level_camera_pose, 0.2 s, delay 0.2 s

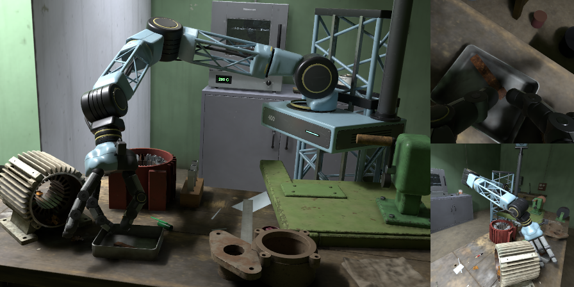R -189 447 891, 21 81 -55, -91 -4 -41, 9, tips 0 -17 175, 30 100 175, 0 15 178, -30 100 175. Camera 505, 1 28 96, 100 -5 0
R453612473521581445409496459009t500500500i500500500m500500500r500500500

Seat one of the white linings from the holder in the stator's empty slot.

R455595476527583452415498448038t500485501i500522484m500514499r500522484
